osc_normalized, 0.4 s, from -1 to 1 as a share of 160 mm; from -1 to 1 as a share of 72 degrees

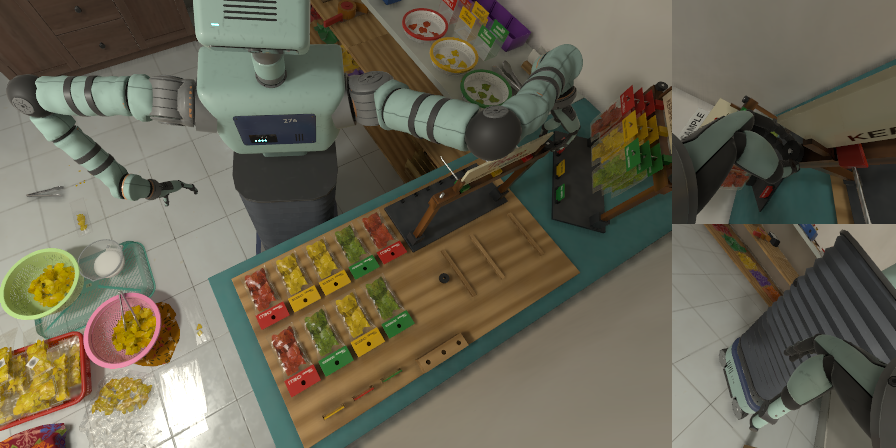R 63 -378 712, 1 0 -100, -50 87 -1, 81, tips 13 -10 103, 18 89 104, 3 90 105. L 165 685 1079, 0 0 -100, -55 -83 0, 18, tips 10 -24 104, 23 -57 105, 4 -53 105. Base. Camera 655 73 1749, -40 7 -91, 8 100 4

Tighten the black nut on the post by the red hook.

[0.000, 0.000, 0.000, 0.000, 0.000, 0.000, -1.00, 0.000, 0.000, 0.000, 0.000, 0.000, 0.000, 0.000, 0.000, 0.000, -0.005, -0.001, 0.000, -0.004, -0.002, -0.037, 0.91, 0.009, 0.004, -0.002, 0.001, 0.011, -0.006, 0.000, 0.000, 0.000, 0.000, 0.000, 0.000]
